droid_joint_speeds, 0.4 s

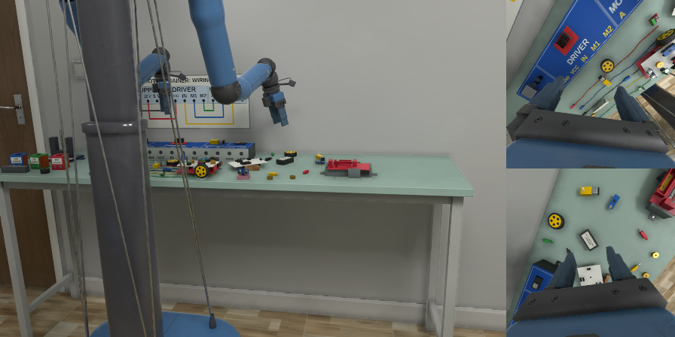R joints 14 13 94 -9 -94 -143, 538 -364 979, 18 -21 -96, -79 -62 -1, 57. L joints -10 21 92 1 -112 133, 547 127 1025, 1 -2 -100, -85 -53 0, 94. Torso joints 819. Base. Camera -1348 -683 1270, 94 22 -24, 22 -98 -3

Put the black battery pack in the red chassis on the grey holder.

[-0.09, -0.27, -0.14, -0.25, 0.90, -0.16, 0.39, 0.00, 0.00, 0.00, 0.00, 0.00, 0.00, 0.00, 0.000, 0.000, 0.000, 0.000]
